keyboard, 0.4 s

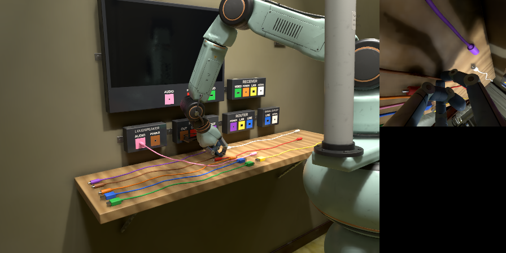R 111 360 1089, 41 82 39, 60 -57 56, 14, tips 0 29 103, 8 -1 141, -8 -1 141. Base. Camera 1171, 0 22 98, 100 1 0

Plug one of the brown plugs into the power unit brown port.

> r20 s1 q2 z9 index -1 1 0 middle 1 1 0
